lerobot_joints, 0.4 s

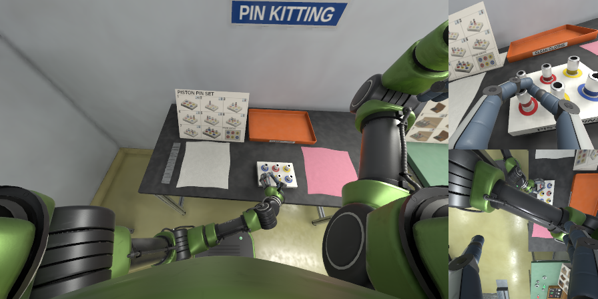R joints 29 84 123 20 115 -14, 235 -344 1501, 0 0 -100, 100 0 0, 126, tips 0 -75 146, 12 74 147, -12 74 147. L joints -73 2 96 -37 -45 127, 401 -230 949, 95 -3 -30, -14 -92 -36, 2, tips 0 13 144, 12 6 142, -12 -17 146. Torso joints 663. Base. Head 0 57. Camera 103 -3 1655, 54 0 -84, 0 -100 0
{"right_j1.pos": 28.6, "right_j2.pos": 84.0, "right_j3.pos": 123.4, "right_j4.pos": 19.8, "right_j5.pos": 114.9, "right_j6.pos": -14.0, "right_grip.pos": 100, "right_thumb_x.pos": 0.0, "right_thumb_y.pos": -74.8, "right_thumb_z.pos": 145.6, "right_index_x.pos": 11.5, "right_index_y.pos": 73.6, "right_index_z.pos": 146.7, "right_middle_x.pos": -11.5, "right_middle_y.pos": 73.6, "right_middle_z.pos": 146.7, "left_j1.pos": -72.8, "left_j2.pos": 1.9, "left_j3.pos": 96.0, "left_j4.pos": -37.1, "left_j5.pos": -44.9, "left_j6.pos": 127.2, "left_grip.pos": 1, "left_thumb_x.pos": 0.0, "left_thumb_y.pos": 13.3, "left_thumb_z.pos": 143.7, "left_index_x.pos": 11.5, "left_index_y.pos": 6.0, "left_index_z.pos": 141.8, "left_middle_x.pos": -11.5, "left_middle_y.pos": -17.3, "left_middle_z.pos": 146.4, "t1.pos": 663.2, "forward.pos": 0.0, "left.pos": 0.0, "turn_left.pos": 0.0, "pan.pos": 0.0, "tilt.pos": 57.3}

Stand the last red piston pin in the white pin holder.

{"right_j1.pos": 28.6, "right_j2.pos": 84.0, "right_j3.pos": 123.4, "right_j4.pos": 19.8, "right_j5.pos": 114.9, "right_j6.pos": -14.1, "right_grip.pos": 100, "right_thumb_x.pos": 0.0, "right_thumb_y.pos": -74.8, "right_thumb_z.pos": 145.6, "right_index_x.pos": 11.5, "right_index_y.pos": 73.6, "right_index_z.pos": 146.8, "right_middle_x.pos": -11.5, "right_middle_y.pos": 73.6, "right_middle_z.pos": 146.8, "left_j1.pos": -72.7, "left_j2.pos": 1.8, "left_j3.pos": 94.6, "left_j4.pos": -37.8, "left_j5.pos": -43.3, "left_j6.pos": 128.8, "left_grip.pos": 1, "left_thumb_x.pos": 0.0, "left_thumb_y.pos": 14.7, "left_thumb_z.pos": 144.0, "left_index_x.pos": 11.5, "left_index_y.pos": 5.0, "left_index_z.pos": 141.9, "left_middle_x.pos": -11.5, "left_middle_y.pos": -18.3, "left_middle_z.pos": 146.4, "t1.pos": 663.2, "forward.pos": 0.0, "left.pos": 0.0, "turn_left.pos": 0.0, "pan.pos": -0.1, "tilt.pos": 57.3}
